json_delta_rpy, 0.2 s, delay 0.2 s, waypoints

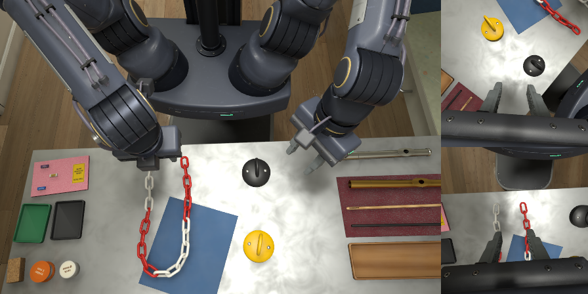R 382 -54 946, -12 -2 -99, -14 99 0, 42. L 371 227 955, 19 -23 -96, -77 -64 1, 42. Camera 600 118 1547, -38 -8 -92, -8 100 -5

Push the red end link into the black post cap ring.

{"right": {"position": {"x": -17.0, "y": 21.0, "z": -69.5}, "rotation": {"roll": -0.3, "pitch": 3.7, "yaw": 4.6}}, "left": {"position": {"x": -14.1, "y": -12.2, "z": -63.6}, "rotation": {"roll": -6.6, "pitch": -5.7, "yaw": -25.2}}}
